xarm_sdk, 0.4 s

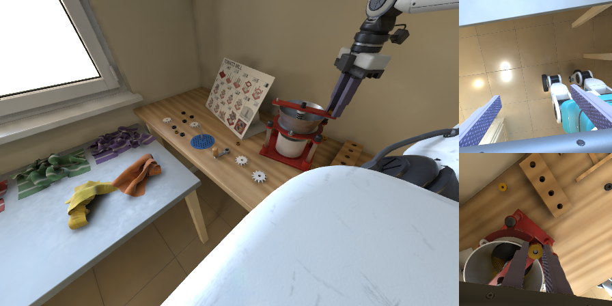R 206 -632 225, 0 0 -100, -72 69 0, 25. L 257 271 308, 0 0 -100, 0 -100 0, 128. Base. Head -46 43. Camera 128 -59 468, 51 -52 -68, -72 -70 0
right.set_servo_cartesian([206.1, -632.1, 224.9, 180.0, 0.1, -133.7])
right.set_gripper_position(167)
left.set_servo_cartesian([256.8, 270.5, 308.2, 180.0, 0.0, 0.0])
left.set_gripper_position(850)
base.move(0.0, 0.0, 0.0)
head.move(-45.7, 43.0)

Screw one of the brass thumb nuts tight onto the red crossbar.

right.set_servo_cartesian([206.6, -632.6, 224.9, 180.0, 0.1, -134.4])
right.set_gripper_position(313)
left.set_servo_cartesian([256.9, 270.5, 308.1, 180.0, 0.0, 0.0])
head.move(-45.6, 43.0)
